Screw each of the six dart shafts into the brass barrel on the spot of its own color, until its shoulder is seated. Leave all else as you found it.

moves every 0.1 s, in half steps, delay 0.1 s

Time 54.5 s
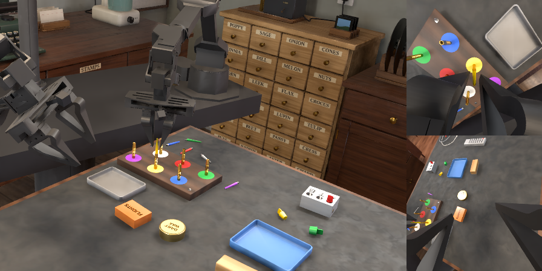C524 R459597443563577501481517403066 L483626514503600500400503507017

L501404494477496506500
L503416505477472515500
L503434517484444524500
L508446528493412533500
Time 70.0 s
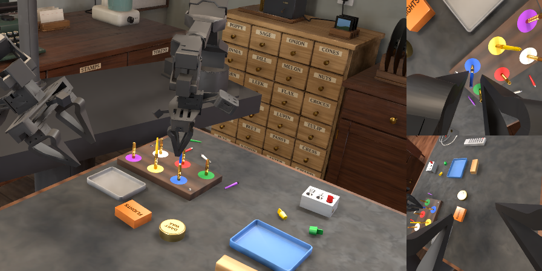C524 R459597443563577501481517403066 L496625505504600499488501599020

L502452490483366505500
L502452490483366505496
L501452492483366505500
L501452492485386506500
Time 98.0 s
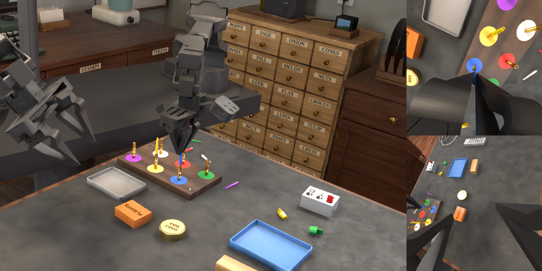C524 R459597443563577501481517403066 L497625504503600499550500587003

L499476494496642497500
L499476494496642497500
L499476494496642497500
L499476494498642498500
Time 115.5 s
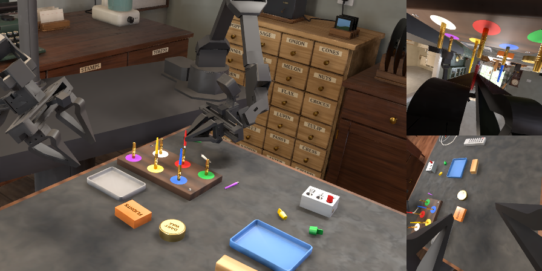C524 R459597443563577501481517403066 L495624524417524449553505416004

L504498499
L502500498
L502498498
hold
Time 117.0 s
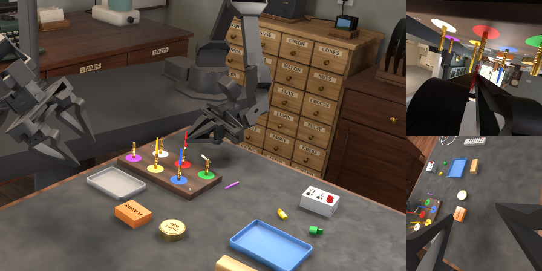C524 R459597443563577501481517403066 L496625524417524449553506416004

L496498499498500498500
L496500499
hold
hold
L498500500500500500500
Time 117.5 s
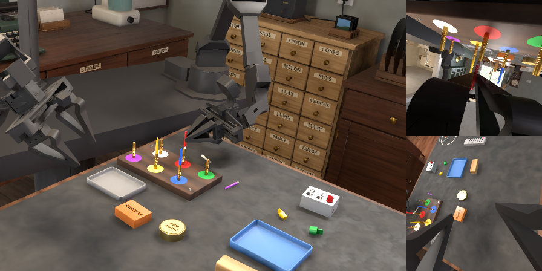C524 R459597443563577501481517403066 L495625525417524449553505416004

L498502500
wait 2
L499484494496502499500
L502470488492502497500
L502474486
L500484486494500499500
L500490488496500499500
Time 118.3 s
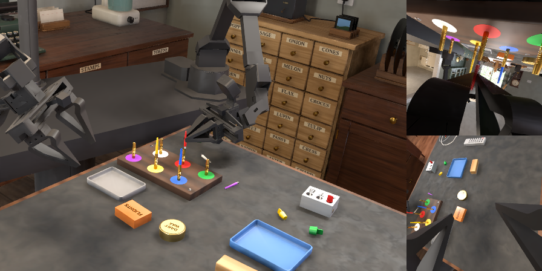C524 R459597443563577501481517403066 L495624524417524450553505415004

L500496490
hold
hold
hold
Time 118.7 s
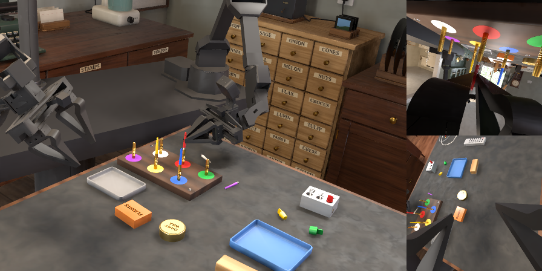C524 R459597443563577501481517403066 L495625524417525450553505415004

L501492492
L503494492498498500500
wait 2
L503496494498510500500
L505498497498522500500
L506498499498534500500
L506498499498540500500
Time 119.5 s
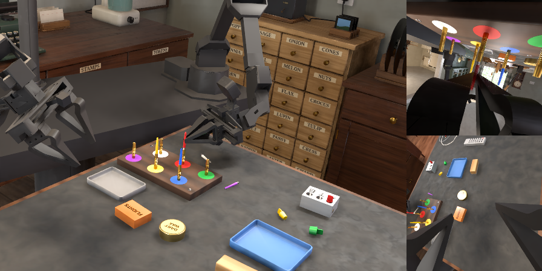C524 R459597443563577501481517403066 L495625524415524454549506413004

L506498499498544498500
L504496499498548498500
L504496499496552497500
L505494497496556499500
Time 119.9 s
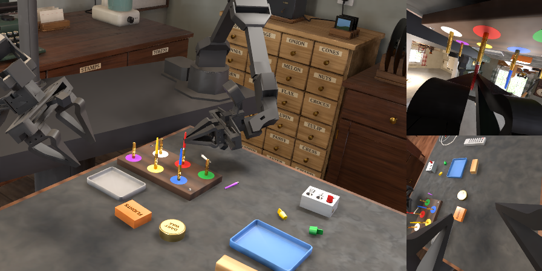C524 R459597443563577501481517403066 L496626524406524475527506404004

L505492497496558499500
L503488494494560499500
L503480494492562499500
L503474494490560500500
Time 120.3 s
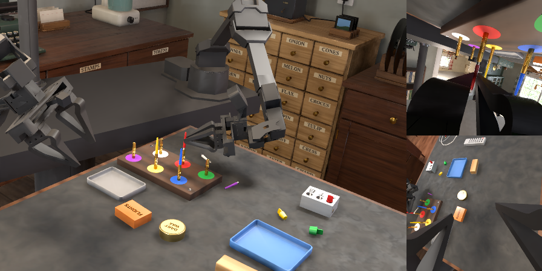C524 R459597443563577501481517403066 L496626525403524505496507400004

L503472494490544500500
hold
hold
L501472494493504503500
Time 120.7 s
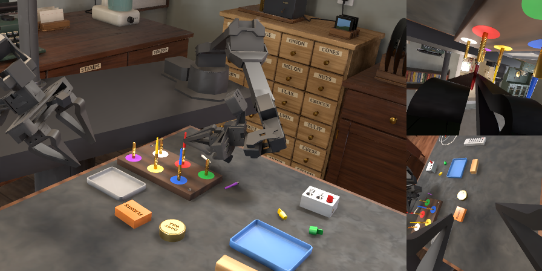C524 R459597443563577501481517403066 L497626525408525530470506405004

hold
hold
L501472494493500503516
hold
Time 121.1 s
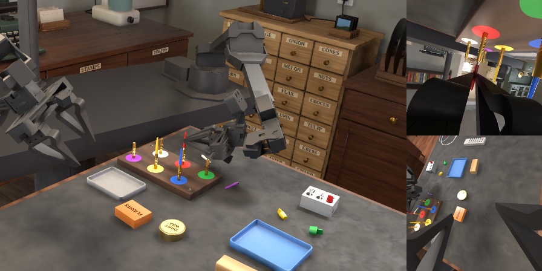C524 R459597443563577501481517403066 L497626525408525532469505405004

hold
hold
L501474494494498497500
L501472492490484476500
L501470492486468449500
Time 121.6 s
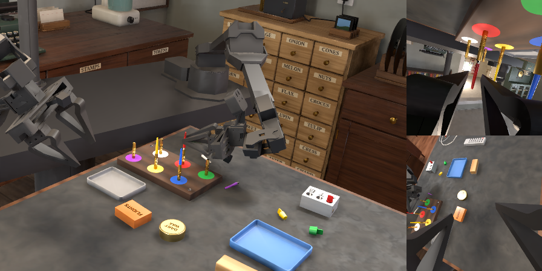C524 R459597443563577501481517403066 L496625525408524531469505405020

L504460490479454428500
L508456491479448420500
L505464495486448423500
L501472494493448430500
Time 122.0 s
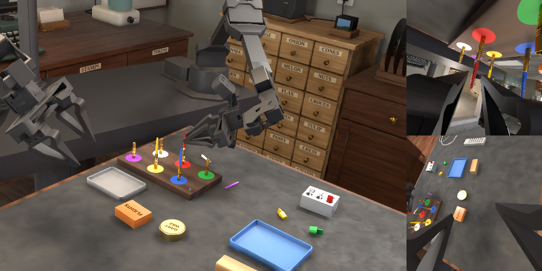C524 R459597443563577501481517403066 L497625524416553511492507401020

L499476494496448435500
L499476494498444437500
L501474492507428430500
L501472492516410426500
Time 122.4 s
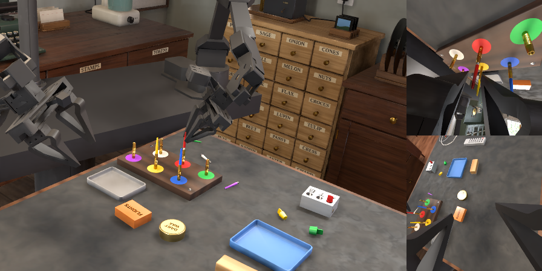C524 R459597443563577501481517403066 L497625524443581491525507404020

L502478490526398429500
L502482490530394438500
L506478487530390454500
L510484489529384468500
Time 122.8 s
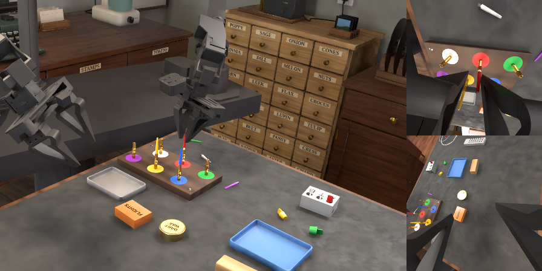C524 R459597443563577501481517403066 L497625524485598488576503436020

L510486491521380481500
L507482493512376490500
L504474490499374496500
L502466490490372498500
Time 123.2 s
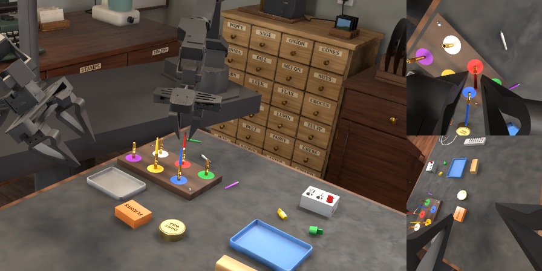C524 R459597443563577501481517403066 L498625524504600501600496502020

L502468490488372500500
L500468490488372500500
L500468490486372502500
L502468488486372502500
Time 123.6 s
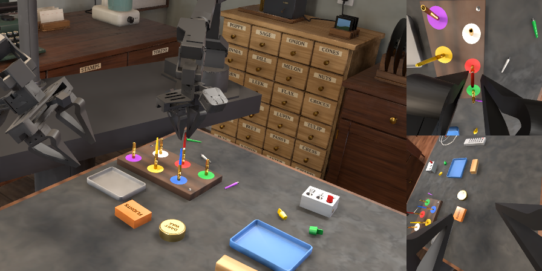C524 R459597443563577501481517403066 L498624524504600502570496571020

L502468488486372502500
L502468488485372504500
L502468488485372504500
L502468488485372504500
